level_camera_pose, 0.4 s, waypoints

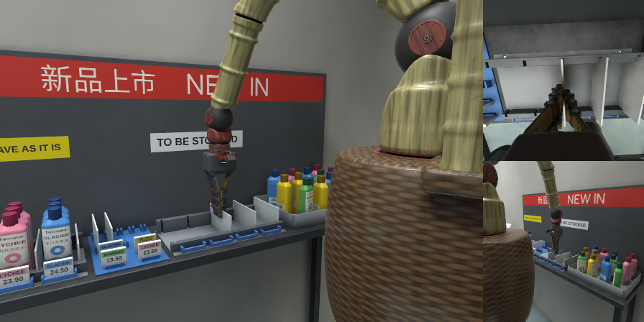R -64 303 943, 0 100 0, 87 0 49, 3. Base. Camera 368, 0 16 99, 100 0 0
R484576486500600500587500549003 B500500500

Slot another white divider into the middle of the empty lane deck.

R484576486500600500587500549015
